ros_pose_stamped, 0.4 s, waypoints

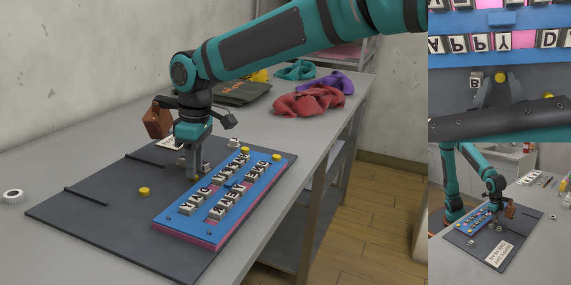R 644 -33 35, 0 0 -100, -39 92 0, 32. Camera 116 527 437, 59 -70 -40, -75 -66 4
pose: {position: {x: 0.6440, y: -0.0327, z: 0.0354}, orientation: {x: 0.199, y: -0.980, z: 0.000, w: 0.002}}
gripper: {position: 0.0319}

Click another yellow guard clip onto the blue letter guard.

pose: {position: {x: 0.6436, y: -0.0327, z: 0.0215}, orientation: {x: 0.199, y: -0.980, z: 0.001, w: 0.000}}
